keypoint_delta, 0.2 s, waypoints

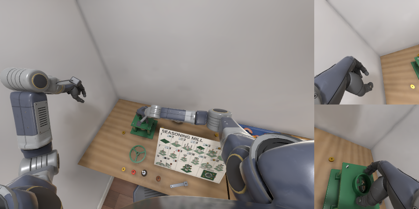R -104 672 397, -3 100 5, -71 -6 70, 74, tips 15 1 124, 24 91 125, 6 91 126, -10 41 57, -22 40 52. L -377 400 357, -2 100 1, 14 1 -99, 12, tips 15 -28 124, 15 -66 126, 6 -43 74, -10 -40 66, -21 -39 60. Base. Camera 821, 0 79 62, 100 0 0

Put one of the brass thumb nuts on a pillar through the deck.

R500488500504499497497499503t500499500i500501500m500501500r500499505l500499503 L500500500499499504500500495t500500500i500500499m500500500l500500500 B500500500
